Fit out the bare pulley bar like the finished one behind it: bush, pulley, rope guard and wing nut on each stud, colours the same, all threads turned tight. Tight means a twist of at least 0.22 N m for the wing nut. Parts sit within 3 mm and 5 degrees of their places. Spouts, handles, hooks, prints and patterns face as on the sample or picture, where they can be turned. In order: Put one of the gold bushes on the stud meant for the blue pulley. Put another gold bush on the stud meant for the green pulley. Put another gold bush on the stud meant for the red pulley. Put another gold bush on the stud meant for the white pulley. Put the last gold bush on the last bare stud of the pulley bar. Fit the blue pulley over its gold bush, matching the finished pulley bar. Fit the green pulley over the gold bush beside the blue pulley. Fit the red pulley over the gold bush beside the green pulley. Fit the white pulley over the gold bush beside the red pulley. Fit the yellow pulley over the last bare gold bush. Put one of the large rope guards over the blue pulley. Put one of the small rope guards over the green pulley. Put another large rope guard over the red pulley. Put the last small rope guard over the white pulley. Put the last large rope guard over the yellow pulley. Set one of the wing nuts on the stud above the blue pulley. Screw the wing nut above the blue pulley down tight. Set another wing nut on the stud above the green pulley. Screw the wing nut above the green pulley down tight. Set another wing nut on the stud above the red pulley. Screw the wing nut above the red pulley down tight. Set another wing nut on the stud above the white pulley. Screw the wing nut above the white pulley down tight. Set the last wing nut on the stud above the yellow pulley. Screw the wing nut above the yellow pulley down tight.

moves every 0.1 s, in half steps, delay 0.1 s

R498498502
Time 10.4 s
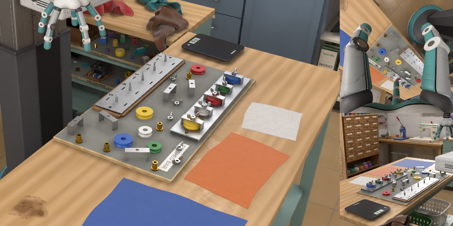C532 R441670616500600500557500582158t500410647i585472647m553573647r447573647l415472647e421563705

R503498506t500504500i496501500m498497500r502497500l504501500
R509498511500502500500t500507500i493502500m496494500r504494500l507502500
R518500520500504500500t500510500i491503500m494492500r506492500l509503500
R527500531500506500500t500510500i490503500m494491500r506491500l510503500
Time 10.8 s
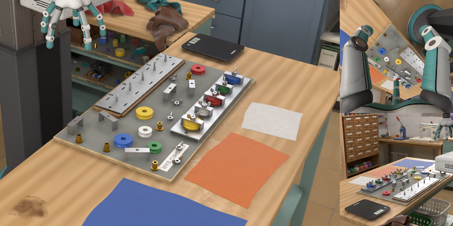C532 R443670618500600500558500581150t500417647i579474647m549567647r451567647l421474647e421563707

R539498542500506500500t500509500i490503500m494491500r506491500l510503500
R548498549500508500500t500506500i490504500m494491500r506491500l510504500
R552498553500510500500t500505500i490504500m493491500r507491500l510504500
R554498555500510498500t500505500i490504500m493491500r507491500l510504500
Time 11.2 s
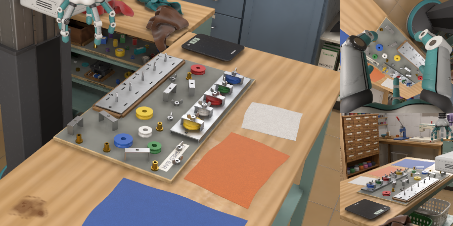C532 R453670627499600500563501578126t500427647i567478647m541556647r459556647l433478647e422562713

R554498557500510498500t500507500i490503500m493491500r507491500l510503500
R554498557500510500500t500508500i489503500m493491500r507491500l511503500
R552500555502510500500t500508500i489503500m493491500r507491500l511503500
R552500555502510498500t500508500i489503500m493491500r507491500l511503500
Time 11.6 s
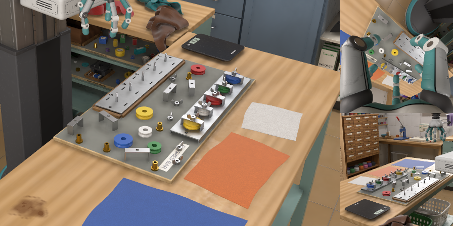C532 R464670639499600500569501573102t500436647i555482647m533546647r467546647l445482647e422561719

R554498555502510498500t500509500i489504500m493491500r507491500l511504500
R554498555500510500500t500509500i489504500m493490500r507490500l511504500
R552498555500510500500t500509500i489504500m493490500r507490500l511504500
R552500555502510498500t500509500i488504500m493490500r507490500l512504500
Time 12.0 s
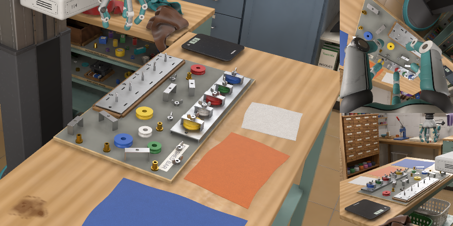C532 R476670651499600499574501567077t500446647i542486647m525535647r475535647l458486647e421560723

R552500555502508498500t500510500i488504500m493490500r507490500l512504500
R554498555500508500500t500511500i488504500m493490500r507490500l512504500
R554498555500510500500t500512499i488504499m493490499r507490499l512504499
R552498553502510498500t500512499i494502499m496495499r504495499l506502499
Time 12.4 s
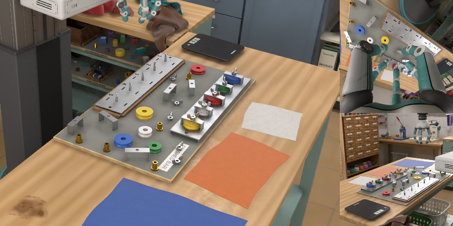C532 R488670663499600499578501562051t500459647i529491647m517524647r483524647l471491647e422560725

R552500553502510498500t500511500i494502500m496495500r504495500l506502500
R552498553502510498500t500511500i496501500m498497500r502497500l504501500
R554498555500510500500t500511500
R552498555500510500500t500507497i488504495m493490495r507490495l512504495
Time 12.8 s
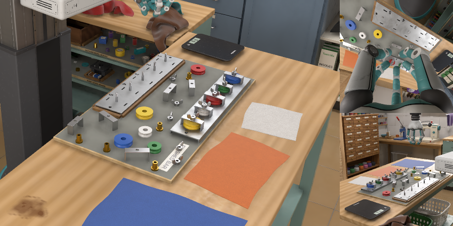C532 R500670674500600500583501556034t500473647i523493647m514519647r486519647l477493647e425560725

R552500555502510498500t500501500i499500500m500499500r500499500l501500500
R552500553502510498500t500501500
R552498553500510500500t500505498i495502497m497496497r503496497l505502497
R552498553500510500500t500513494i484505491m490486491r510486491l516505491
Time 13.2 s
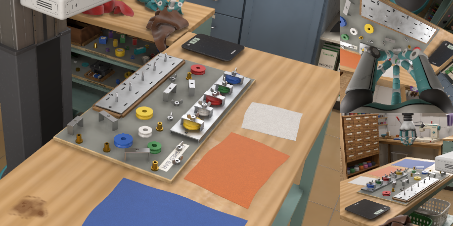C532 R512670686499600499587501549027t500477646i520494646m512516646r488516646l480494646e430561724

R552502553502510498500t500500501i502499501m501502501r499502501l498499501
R552506553502510498500
R547520547502510498500
R538540540500510500500
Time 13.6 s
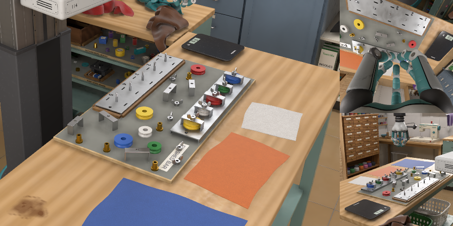C532 R523672697500600500590500543027t500477646i520493646m512517646r488517646l480493646e437562724

R529556531500508500500
R523566524502508498500
R516570518502510498500
R510572515500510498500
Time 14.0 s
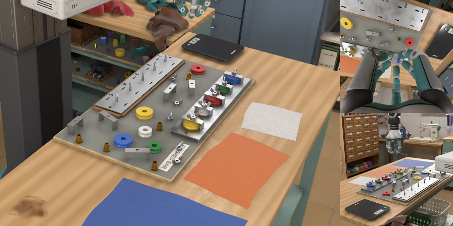C532 R529686703500600500593500536029t500477646i521493647m513518647r487518647l479493647e447566723

R507572511500510498500
R505574510500510498500
R505574506500510500500
R502574504500510500500
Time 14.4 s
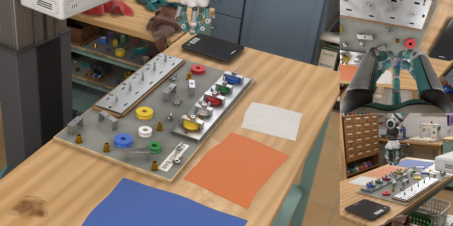C532 R531702705500600500596501529029t500477646i521493647m513518647r487518647l479493647e458571722

R502574504500510498500
R500574504500510498500
R498574502500510500500
R500574500500510500500
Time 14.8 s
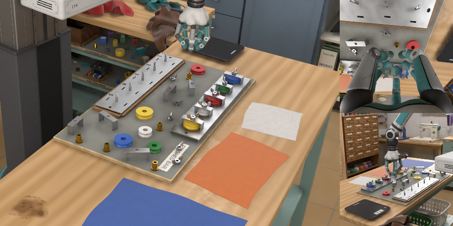C532 R532719706499600500598501522029t500477646i521493647m513518647r487518647l479493647e468578720

R500566500500508498500
R498556500500508498500
R496542500
R496528500
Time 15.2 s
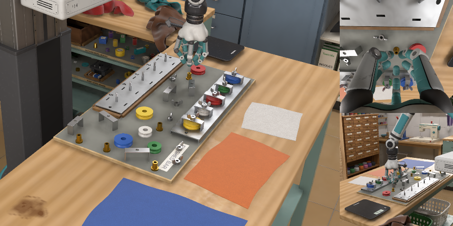C532 R532731706500600500599500516029t500477647i521493647m513518647r487518647l479493647e476585718

R498514500500502500500
hold
R496500498
hold
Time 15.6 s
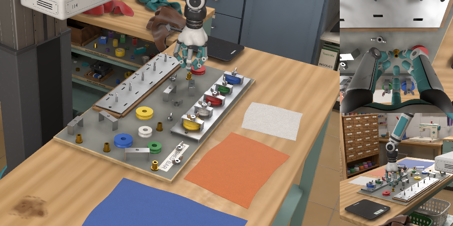C532 R532734706500600500599501516029t500477647i521493647m513518647r487518647l479493647e477586718

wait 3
R496496500
hold
hold
Ri500501500l500501500
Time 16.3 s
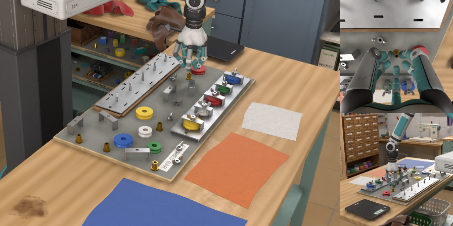C532 R532733706500600500599500516029t500477647i521493647m513518647r487518647l479493647e477586718

R500508498t500503500i498501500m499498500r501498500l502501500
R500520500t500503499i495502498m497496498r503496498l505502498
R500532500t500501500i499500500m499499500r501499500l501500500
R498536500t500501499i498501499m499499499r501499499l502501499
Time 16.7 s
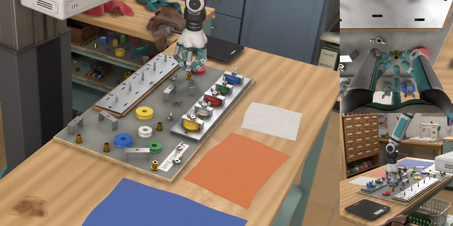C532 R533737706500600500599501516024t500479646i518494646m511516646r489516646l482494646e479588718

R496530500t500504498i494502497m496495497r504495497l506502497
R498520500t500499500i501500500m500500501r500500501l499500500
R498508498t500503499i496501498m498496498r503496498l504501498
Rt500505497i493502496m496494496r504494496l507502496
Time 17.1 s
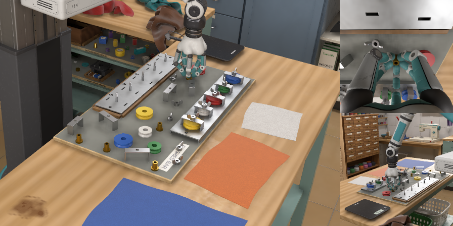C532 R533743706499600500599501516021t500480645i517495645m510514645r490514645l483495645e482592717

Rt500508496i489504494m493490493r507490493l511504494
R498498500t500504499i495502498m497496498r503496498l505502498
Rt500504499i493503497m496495497r504495497l507503497
Rt500504498i492503496m496494496r504494496l508503496
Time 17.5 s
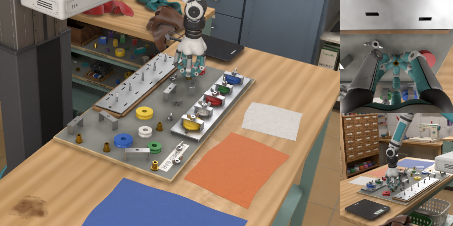C532 R533743706500600500599500516011t500485644i513496643m508510643r492510643l487496643e482592717

hold
hold
R496484500
R496466500
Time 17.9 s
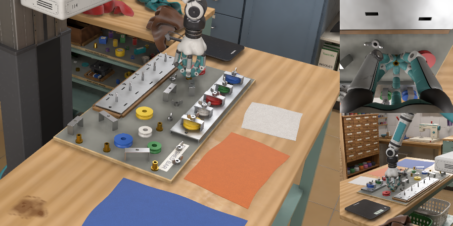C532 R533742706500600500599501516010t500486643i512496643m507510643r493510643l488496643e482591717

R491444507
R482430516
R466430536
R450444556
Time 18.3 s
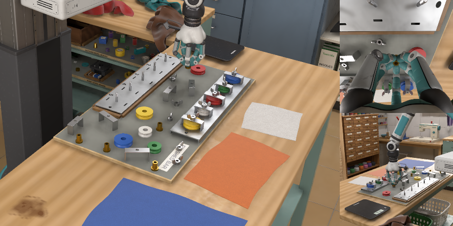C532 R529729710500600500599500516010t500486643i512496643m507510643r493510643l488496643e473581721

R437466567i492503495l508503495
R433488572
R435502569
R442508561502500500500
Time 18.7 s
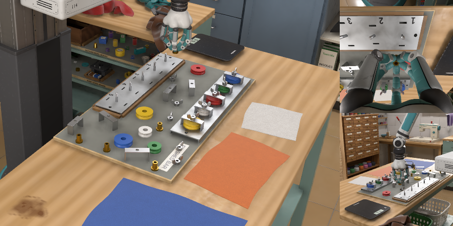C532 R516725725500600499599500516010t500486643i512496643m507510643r493510643l488496643e464574728

R460516538
R480520518
R493514507
hold
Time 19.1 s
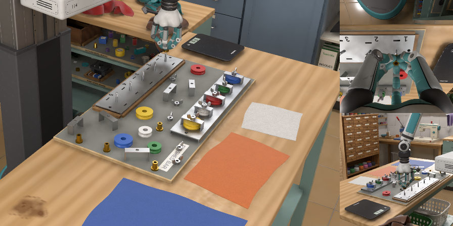C532 R511729731500600500599500516010t500486643i512496643m507510643r493510643l488496643e465575731

hold
hold
R498500500
R498502500
R498504498
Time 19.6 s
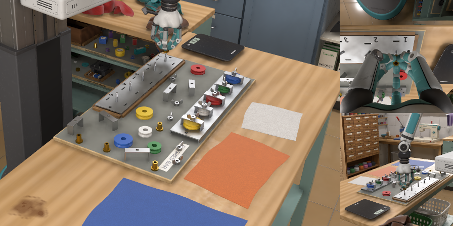C532 R511729731500600500599500516010t500486643i512496643m507510643r493510643l488496643e465575731

R498506498
R498508498
R498510500
R498510500t500503499
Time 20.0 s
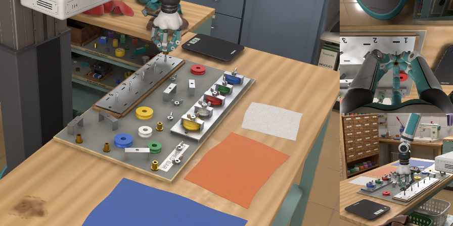C532 R511731731500600500599500516010t500486643i512496643m507510643r493510643l488496643e467576731

R498510500
R498510498l508504495
R498510498t500503498m496495497
R496510500
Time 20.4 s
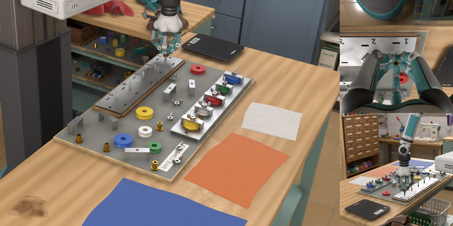C532 R511734731500600500599500516010t500485644i512496643m507510643r493510643l488496643e469578731

R496510500
R496510500m496494496l508503495
R498508498
R496508498
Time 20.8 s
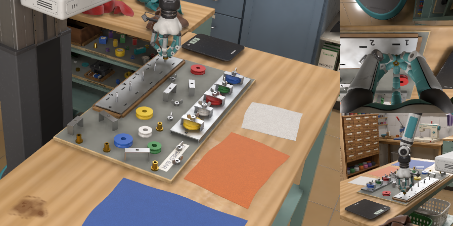C532 R511736731500600500599500516010t500486643i512496643m507510643r493510643l488496643e471579731

R496510500
R496510500
R496508498
hold
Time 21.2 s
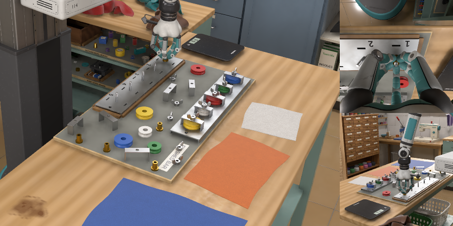C532 R511739731500600500599500516010t500486643i512496643m507510643r493510643l488496643e473581731

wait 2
Rt500501499i496502497m498497498r502497498l504502497
Rt500499500i499500500m500499500r500499500l501500500
Rt500501500
R498498500t500501500i499500500m499499500r501499500l501500500
Rm499499499r501499499
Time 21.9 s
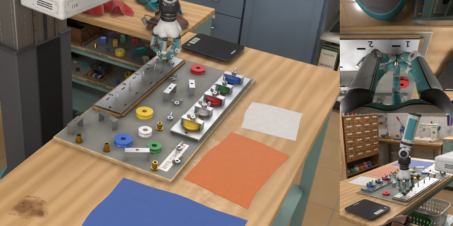C532 R511739731500600500599500516012t500485644i513496644m508511644r492511644l487496644e473581731

hold
Rm499498499r501498499
Ri498501499m499498499r501498499
Rt500499499i500500499m501500499r500500499l500500499
Rl499500499
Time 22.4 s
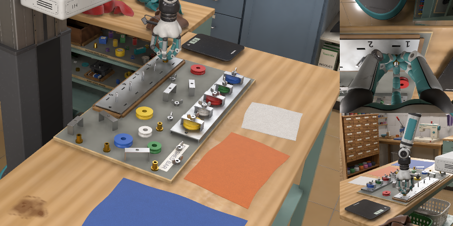C532 R511739731500600500599500516012t500485644i513496644m508511644r492511644l487496644e473581731

Rt500498500i501500499r499500499
Rt500499500l500500499
Ri500500499
Rt500501500
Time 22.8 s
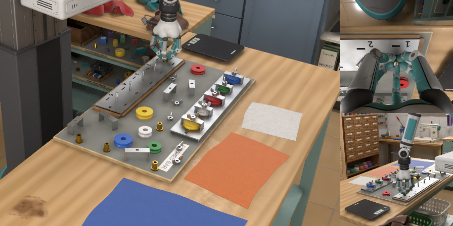C532 R511739731500600500599500516015t500483643i514496643m509512643r491512643l486495643e473581731

Ri500500501
hold
hold
Rl500500501
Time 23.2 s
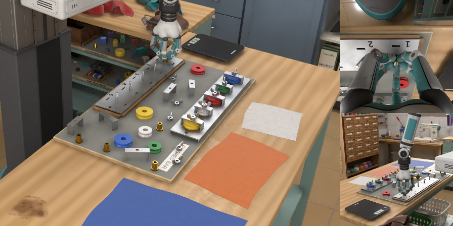C532 R511739731500600500599500516014t500484643i515495644m509512643r491512643l486496643e473581731

R496490500t500499500i500500499m500501500r500501500
R496474500
R497460486
R496450460500502500500t500498501i503499501m502503501r498502501l497499500
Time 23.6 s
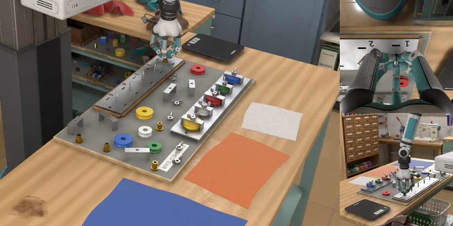C532 R511735731500600500599500516015t500483643i514496643m509512643r491512643l486495644e469578730

R497456432500504500500t500496503i505498503m503504503r497504503l495498502
R496474408500504500500t500495503i506498503m504505503r497505503l494498503
R495490396500506500500t500496502r497504502l495498502
R494496390498506500500i503499501m502503501r498503501l497499501
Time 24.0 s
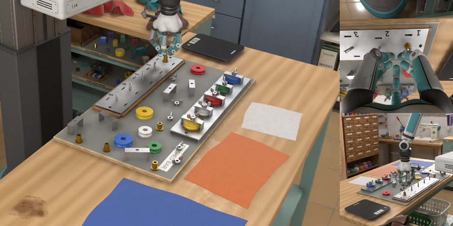C532 R510728715500600501599500513024t500479646i519494645m512516645r488516645l481494646e464575721

R494498390498506500500i502499501m501502501l498499501
R492500392498506500500t500499501r499501501
R494500392498506500500
R494498390498506500500t500499500
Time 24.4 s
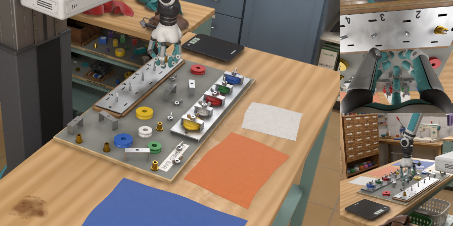C532 R509728692500600500600500508029t500478647i521493646m513518646r487518646l478493647e463577709

R494498390500506500500
R492498392500506500500
R492498392498506500500
R492498392
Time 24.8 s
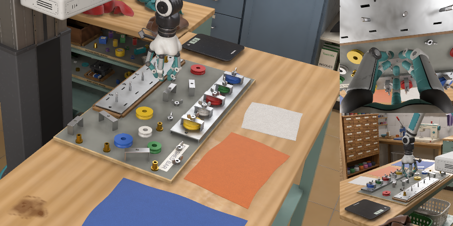C532 R509728669500600501600500504030t500477646i521493646m513519646r486519647l478493647e462581698

R494498392498504500500
R494498390498506498500
R494498390498508498500
R494500392500506500500
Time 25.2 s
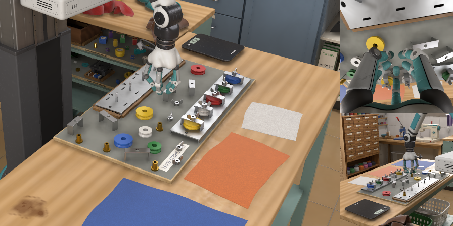C532 R508728645500600500600500500030t500477646i521493646m513519646r486519647l478493647e461586687

R495504396500506500500
R494510404498506500500
R494518426498504500500
R498526460
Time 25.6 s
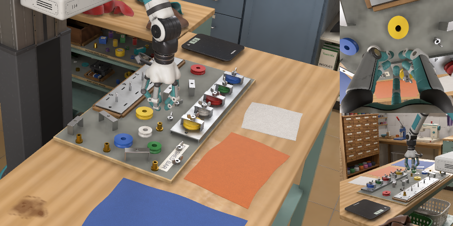C532 R507730624500600500600500496030t500477646i521493646m513519646r486519647l478493647e461595677

R499524486
hold
R498500500
hold
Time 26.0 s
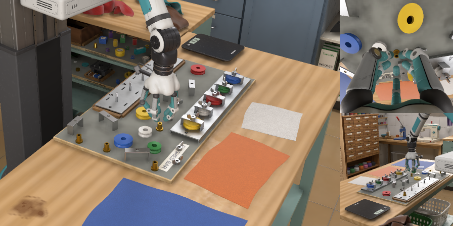C532 R507734620500600500600500495030t500477646i521493646m513519646r486519647l478493647e461598675

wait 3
R498498502
hold
R500498502
hold
hold
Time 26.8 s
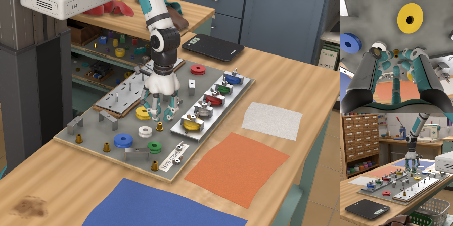C532 R507734620500600500600500495030t500477646i521493646m513519646r486519647l478493647e462598675

R498510500500506500500t500501500i499501500m499499500r501498500l502501500
R498520500500512500500m499498499r501498499l502501499
R498530500500512500500t500505498i494502497m496494497r504494497l507503497
R498534500t500502500i498500500m499498500r501499500l502501500
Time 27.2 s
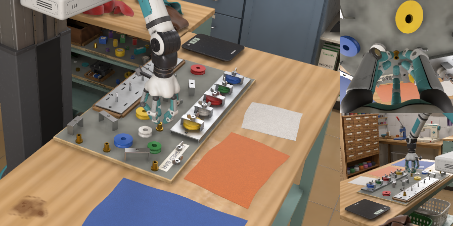C532 R507738620500600500599500489026t500478646i520494646m512517646r488516646l481494646e463600674

R496530500t500502499i497501499m498498499r502497499l503501499
R498520500500502498500t500505498i493502497m496495497r505494497l507502497
Rt500499500i501500500m501501500r500501500l499500500
R498500502500500500500t500502500i497501499m498497499r502498499l504501499
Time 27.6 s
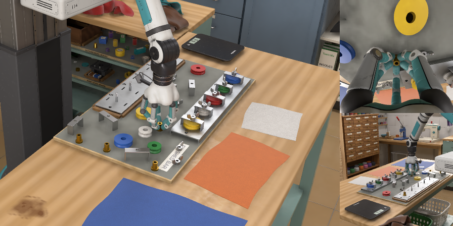C532 R507743620500600500599500488016t500483645i515495644m509513644r491512644l486496644e464603672

Rt500504498i494502497m497495497r504495497l506502497
Rm495493496l508502496
Rt500498502i504499503m503504503r498503503l496499503
Rt500495503i505499503r497504503l495499503
